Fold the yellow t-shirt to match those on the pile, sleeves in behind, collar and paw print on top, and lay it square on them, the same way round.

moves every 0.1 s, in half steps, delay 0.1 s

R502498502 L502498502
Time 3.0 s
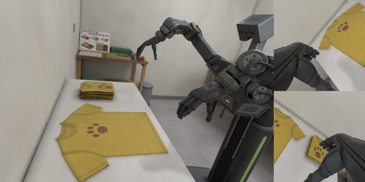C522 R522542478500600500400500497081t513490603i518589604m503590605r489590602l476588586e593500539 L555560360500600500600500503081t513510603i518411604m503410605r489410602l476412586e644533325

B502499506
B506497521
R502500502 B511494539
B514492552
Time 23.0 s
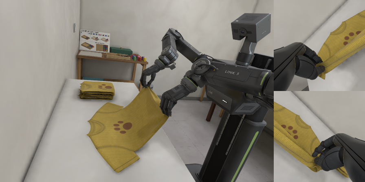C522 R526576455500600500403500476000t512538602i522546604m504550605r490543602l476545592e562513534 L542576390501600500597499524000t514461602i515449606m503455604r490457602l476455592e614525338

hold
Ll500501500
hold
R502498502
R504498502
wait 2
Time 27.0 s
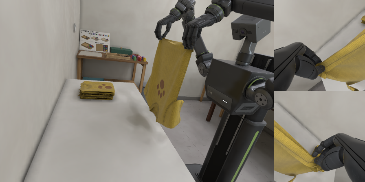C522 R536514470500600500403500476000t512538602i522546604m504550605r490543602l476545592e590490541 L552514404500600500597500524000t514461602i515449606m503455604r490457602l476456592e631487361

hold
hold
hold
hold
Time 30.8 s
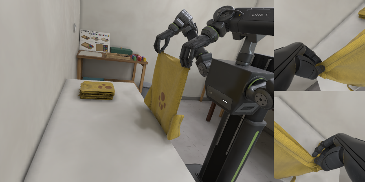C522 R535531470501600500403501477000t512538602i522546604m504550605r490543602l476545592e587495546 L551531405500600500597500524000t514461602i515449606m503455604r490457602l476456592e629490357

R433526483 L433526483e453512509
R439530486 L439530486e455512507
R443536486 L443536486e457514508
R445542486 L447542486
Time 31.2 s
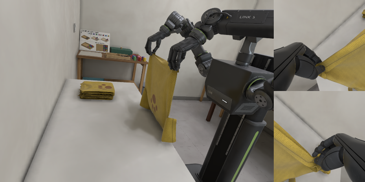C522 R524536468500600500403500477000t512538602i522546604m504550605r490543602l476545592e582496541 L540536402500600500597500524000t514461602i515449606m503455604r490457602l476456592e622491359

R447548486e458524481 L449548487
R449550487e453532485 L449550487
R451552489 L449554487
R451554489 L451556487500500500500
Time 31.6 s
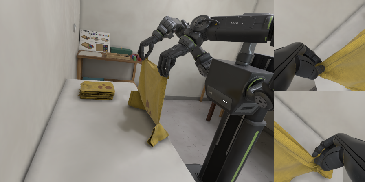C522 R516544466500600500403500477000t512538602i522546604m504550605r490543602l476545592e575500539 L532544400500600500597500524000t514461602i515449606m503455604r490457602l476456592e616494359

R451556489 L451556487e452532499
R451556487 L451554487e450540495
R451554487 L451552487e450542497
R451552487 L451552487
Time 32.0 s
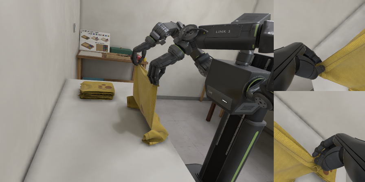C522 R508552464500600500403500477000t512538602i522546604m504550605r490543602l476545592e570503535 L524552398501600500597499524000t514461602i515449606m503455604r490457602l476456592e608499359

R451550489 L451550487
R451548489 L451550487
R453548489 L453548489
R453548489 L453548489
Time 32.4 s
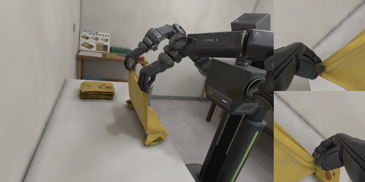C522 R500560462500600500403500477000t512538602i522546604m504550605r490543602l476545592e565507531 L516560396501600500597499524000t514461602i515449606m503455604r490457602l476456592e602504360

R453548489 L453548487
R455548489 L455548487
R455546489 L455546487e459548506
R457546489e466546476 L457546489
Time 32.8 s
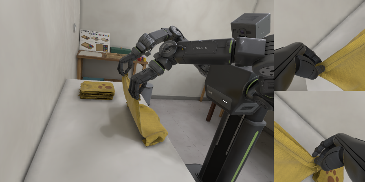C522 R493568460500600500403500477000t512538602i522546604m504550605r490543602l476545592e560511526 L509568394501600500597499524000t514461602i515449606m503455604r490457602l476456592e596510361

R457544489 L457544489
R459544490 L459546490
R459544492 L459544490
R461542490 L461542490
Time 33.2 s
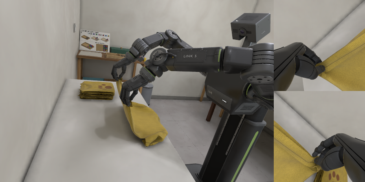C522 R487574459500600500403500477000t512538602i522546604m504550605r490543602l476545592e557516524 L503574393501600500597499524000t514461602i515449606m503455604r490457602l476456592e592515362

R461540490 L461540490
R463540490 L463540490
R465540490 L465540490
R465538490 L465538490
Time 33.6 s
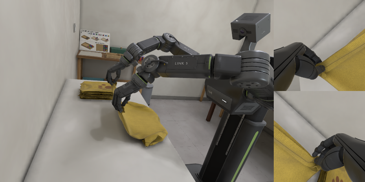C522 R479581457500600500403500477000t512538602i522546604m504550605r490543602l476545592e553523518 L496581391501600500597499524000t514461602i515449606m503455604r490457602l476456592e586522366

R467538492 L467536490
R469534493 L469534493
R478524496 L479526494
hold
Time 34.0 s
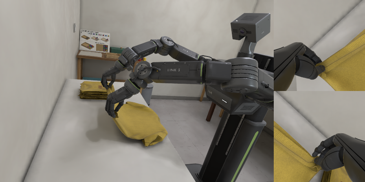C522 R474587456500600500403500477000t512538602i522546604m504550605r490543602l476545592e550528514 L490587390501600500597499524000t514461602i515449606m503455604r490457602l476456592e583527368

hold
R502500500
hold
hold
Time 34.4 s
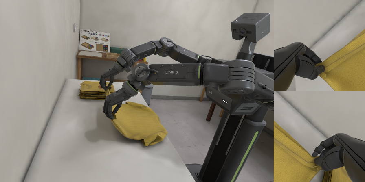C522 R474587456500600500403500477000t512538602i522546604m504550605r490543602l476545592e550528513 L490587390500600500597500524000t514461602i515449606m503455604r490457602l476456592e582528369

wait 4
R504498500 L504498500
R506498501 L506498501 B502500500
R510498501 L510498501 B504499500
R514498501 L514498501 B505499500
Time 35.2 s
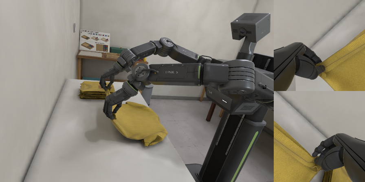C522 R473587455500600500403500477000t512538602i522546604m504550605r490543602l476545592e549528513 L489587390500600500597500524000t514461602i515449606m503455604r490457602l476456592e582528368

R516500502 L516500502 B506499500
R522498502 L522498502 B508499500
R526498503 L526498501 B509498500
R528498503 L528500501 B510498500
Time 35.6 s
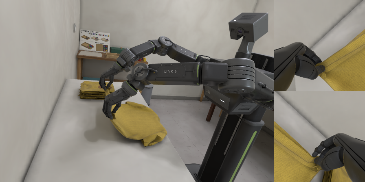C522 R473587455500600500403500477000t512538602i522546604m504550605r490543602l476545592e547527515 L489587390500600500597500524000t514461602i515449606m503455604r490457602l476456592e580527366

R532498503 L532500503e513482489 B511498500
R534498504 L534498504 B512498500
R538498504 L536496502 B513498500
R540498502 L540498502 B514498500
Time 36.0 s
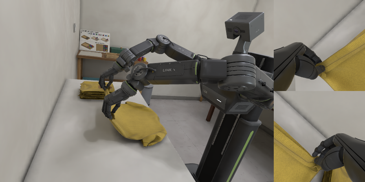C522 R472587456500600500403500477000t512538602i522546604m504550605r490543602l476545592e543525518 L488588390500600500597500524000t514461602i515449606m503455604r490457602l476456592e578523364

R542498502 L542498502 B515497500
R544500503 L544500503 B516497500
R544500505e510482515 L544498503 B517497500
R546498505 L546498503 B517497500
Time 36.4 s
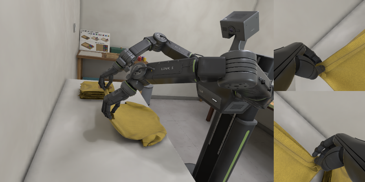C522 R472587456500600500403500477000t512538602i522546604m504550605r490543602l476545592e538523521 L488587390500600500597500524000t514461602i515449606m503455604r490457602l476456592e575521360

R548498503 L548498503 B517497501
R550498505 L548498503 B517497501
R550498503 L550498503 B517497500
R548498505 L548500503e522486484 B517497500
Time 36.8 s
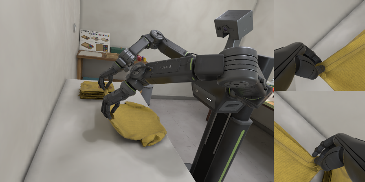C522 R472587455500600500403500477000t512538602i522546604m504550605r490543602l476545592e533520523 L488587390500600500597500524000t514461602i515449606m503455604r490457602l476456592e571519356

R548500505 L548500505 B517497500
R548500505 L548500505 B517497500
R546498503 L546498503 B516497500
R546498503 L546498503 B516497500
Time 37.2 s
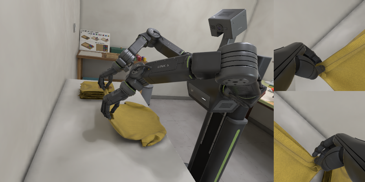C522 R471587456500600500403500477000t512538602i522546604m504550605r490543602l476545592e528519525 L487588390500600500597500524000t514461602i515449606m503455604r490457602l476456592e569517354

R544498503 L544498503 B515497500
R542498504 L542498502 B515498500
R540500504 L540500502 B514498500
R538498504 L536498502 B513498500
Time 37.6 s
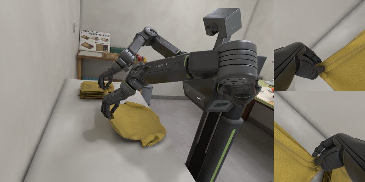C522 R471587456500600500403500477000t512538602i522546604m504550605r490543602l476545592e522517527 L487587390500600500597500524000t514461602i515449606m503455604r490457602l476456592e565516349

R536500504 L534498504e515492492 B511498500
R532498503 L532498503e513492493 B510498500
R530498503 L530498503 B509498500
R526498503500502500500 L526498501 B508498500
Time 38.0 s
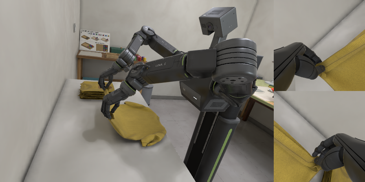C522 R472587456500600500403500477000t512538602i522546604m504550605r490543602l476545592e519516529 L488587390500600500597500524000t514461602i515449606m503455604r490457602l476456592e563515348

R522500502 L522500502 B507499500
R518498502 L518500502 B506499500
R514498501 L514500501 B504499500
R510498501 L510498501 B502499500
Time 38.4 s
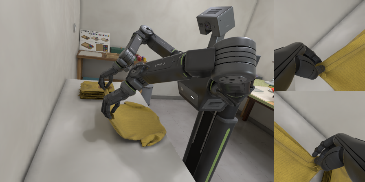C522 R472587456500600500403500477000t512538602i522546604m504550605r490543602l476545592e517516529 L488588390500600500597500524000t514461602i515449606m503455604r490457602l476456592e562514347

R508498501
hold
hold
hold
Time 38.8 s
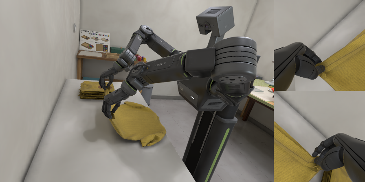C522 R473587456500600500403500477000t512538602i522546604m504550605r490543602l476545592e517516529 L488587390500600500597500524000t514461602i515449606m503455604r490457602l476456592e562514347

L502500500
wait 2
R492508497500500496500e490518497 L490508497500500498500e488518499
R481518494501500494500e481534492 L480518496501500494500e480534496
R469530493503500490500e475540485 L469528493503500490500e470550495
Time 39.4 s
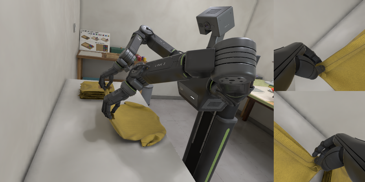C522 R472588456501600500403501477000t512538602i522546604m504550605r490543602l476545592e516518529 L487588390501600500597499524000t514461602i515449606m503455604r490457602l476456592e561516346

R461534490503498488500 L463534490503500488500e468556497
R457538489503498486500 L459538488503500486500
R455538489503498486500 L457540487503500486500
R453538489503500486500 L455540487503500486500
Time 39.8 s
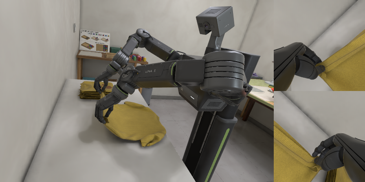C522 R465594454508600502403509477000t512538602i522546604m504550605r490543602l476545592e512523525 L481594388509600502597491524000t514461602i515449606m503455604r490457602l476456592e556523347

R451540489504500484500 L451540489503500486500
R451542487504500484500 L449540489504500484500
R449542487504500484500 L449540489504500484500
R447540486504500484500 L449540487504500484500
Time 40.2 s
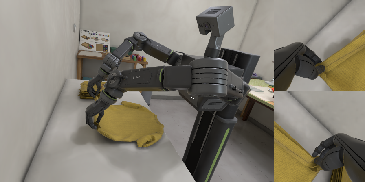C522 R458600452517598504404518477000t512538602i522546604m504550605r490543602l476545592e508528519 L473600386517598504596482523000t515461602i515449606m503455604r490457602l476456592e549529351

R447538488504500484500 L447540486504500484500
R449538487504500484500 L447538486504500484500
R449536489504500484500 L449538489504500484500
R451536489504500484500 L451534489506500485500
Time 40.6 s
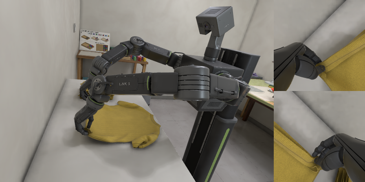C522 R449607450526596507406527478000t512538602i522546604m504550605r490543602l476545592e505536510 L465606384526596506594473523000t515461602i515449606m503455604r490457602l476456592e543536357

R453532489504500484500 L453534489504500484500
R455530489504500484500 L455530489504500484500
R461526490501500486500 L461528490503500486500
R473520493 L473518493
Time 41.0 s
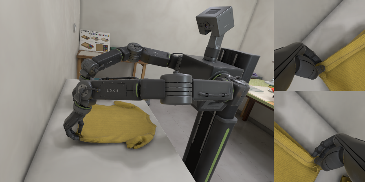C522 R442611448535593508409536478000t512538602i522546604m504550605r490543602l476545592e504544499 L458611383535593508591464522000t515461602i515449606m503455604r490457602l476456592e536545366

R488510497500500496500 L486510497
R498504500
hold
hold
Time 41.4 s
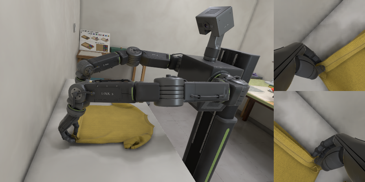C522 R440613448537593509410538478000t512538602i522546604m504550605r490543602l476545592e504547495 L456613382536593509590463522000t515461602i515449606m503455604r490457602l476456592e534548370

R502498502
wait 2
R502498500500500502500t504517492i495489496m500492497r500501500l500501500 L502498500t501483491i502516494m500504498r500498500l500498500
R500498500t502502499i496496499m500497499r500505500l500505500 L500498500500500502500t499498499i502508498m500499500r500495500l500495500
R498498500500500504500t501491502i497503501m500501500r500506500l500506500 L498498500500500504500t498510502i502501499m500494501r500491500l500492500
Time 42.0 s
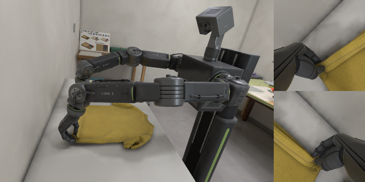C522 R440613448536593509410537478000t511538602i520547605m503550605r490543602l476545592e504547495 L456613382536593509590463522000t515461602i517449606m503455604r490456602l476455592e534548370

R496498500500500504500t502491502i498503500m500501500r500506500l500505500 L498498500499500506500t497511502i501502499m500495501r500494500l500495500
R496496500499500506500t502487502i498508500m500505500r500508500l500506500 L498498500497500506500t497515502i500497500m500491501r500493500l500493500
R498496500497500506500t501494501i499504500m500501500r500503500l501503500 L498496500497500506500t498508501i500498500m500497500r500497500l500497500
R498496500497500506500t500493500i500507500m500506500r500507500l500507500 L498496500t499507500i500493500m500494500r500494500l500493500
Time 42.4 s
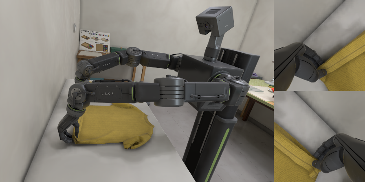C522 R439613447534594508409535478013t513527605i518552605m503552605r490552602l476553592e504547495 L455613382534594508591465522013t513474604i518449605m503447605r490448602l476447592e535547369

R498498500497500506500t500498500i500502500m500502500r500502500l500503500 L498496500500500504500t500501500i500497500m500499500r500498500l500497500
R498498500t500494500i500506500m500507500r500507500l500507500 L498498500499500506500t500505500i500493500m500494500r500494500l501493500
R496498500499500506500t500498500i500502500m500502500r500502500l500502500 L498498498t500502500i500497500m500498500r500497500l501497500
Rt500494500i500506500m500506500r500507500l500507500 L496498498497500506500t500506500i500494500m500494500r500493500l500494500
